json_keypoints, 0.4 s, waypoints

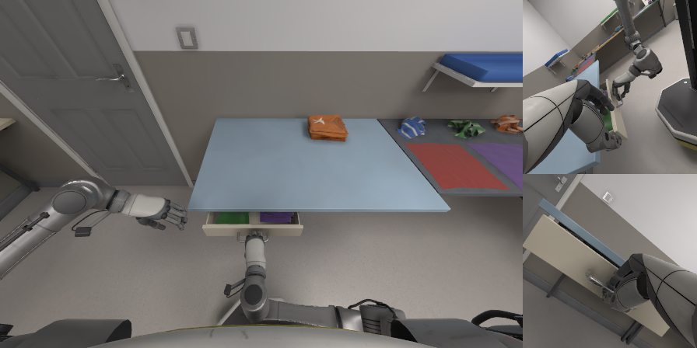R 401 36 680, 59 0 -81, 81 1 59, 0, tips 18 48 132, 23 57 134, 7 51 132, -11 56 129. L 381 292 852, 2 -18 -98, -9 98 -18, 50, tips 13 -18 134, 25 -84 135, 6 -84 135, -12 -84 131. Base. Head 0 48. Camera 130 2 1383, 67 0 -74, 0 -100 0
{"right": {"points": [330.3, 35.7, 777.1, 392.9, 35.5, 674.2, 409.0, 35.7, 686.0], "thumb": [18.3, 48.1, 132.3], "index": [22.7, 57.1, 134.0], "middle": [6.9, 50.5, 132.4], "ring": [-10.8, 56.0, 129.0]}, "left": {"points": [379.0, 313.4, 970.1, 378.1, 325.9, 845.8, 384.2, 257.5, 858.5], "thumb": [13.2, -17.5, 133.9], "index": [25.0, -83.6, 135.4], "middle": [6.2, -83.6, 134.9], "ring": [-11.7, -84.1, 131.2]}, "base": [0.0, 0.0, 0.000], "head": [-0.001, 0.837]}

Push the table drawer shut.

{"right": {"points": [360.6, 36.0, 780.2, 423.2, 35.9, 677.4, 439.4, 35.9, 689.1], "thumb": [22.8, 81.6, 113.5], "index": [20.6, 38.6, 124.0], "middle": [6.1, 45.1, 129.5], "ring": [-10.7, 55.3, 128.7]}, "left": {"points": [379.0, 313.3, 970.1, 378.0, 325.8, 845.8, 384.1, 257.5, 858.5], "thumb": [13.5, -17.6, 134.0], "ring": [-11.6, -83.8, 131.5]}, "base": [-0.1, -0.1, 0.000]}
